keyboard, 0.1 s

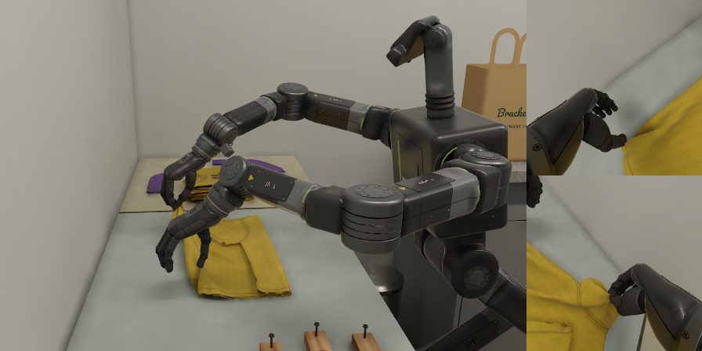R -215 497 1272, -10 99 -2, -90 -10 -43, 0, tips 15 49 120, 20 58 126, 4 57 125, -13 51 122, -28 53 109. L -158 515 990, -7 100 -1, 99 7 15, 48, tips 15 -16 125, 21 -78 126, 4 -79 125, -13 -79 122, -28 -81 109. Base. Camera 587, 0 31 95, 100 -1 0

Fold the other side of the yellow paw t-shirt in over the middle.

R> d4 r3 w1 e1 L> d1 r1 w2 z2
